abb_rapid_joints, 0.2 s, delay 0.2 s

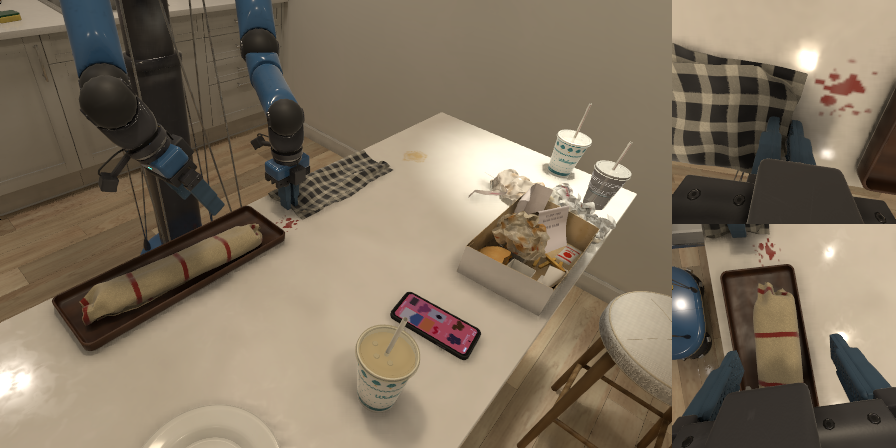R joints 19 28 86 31 -110 -101, 602 -279 1075, 18 46 -87, 98 2 21, 94. L joints -28 34 56 -4 -92 27, 568 -30 934, 1 7 -100, -2 -100 -7, 11. Torso joints 808. Base. Camera 1208 -597 1560, -51 59 -63, 71 70 9
T_ROB_R: MoveAbsJ [18.9,28.4,86.2,31.4,-110.1,-100.5], vmax, fine, tool0;
T_ROB_R: g_MoveTo 93.9;
T_ROB_L: MoveAbsJ [-28.2,34.2,55.9,-3.6,-91.7,27.0], vmax, fine, tool0;
T_ROB_L: g_MoveTo 11.5;
Set_torso [808.2];
Set_base [0.0,0.0,0.0];

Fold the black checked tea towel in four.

T_ROB_R: MoveAbsJ [18.8,28.6,85.9,31.4,-110.0,-100.5], vmax, fine, tool0;
T_ROB_L: MoveAbsJ [-27.4,33.7,56.5,-3.2,-91.8,26.1], vmax, fine, tool0;
T_ROB_L: g_MoveTo 4.3;
Set_base [0.0,0.2,0.0];
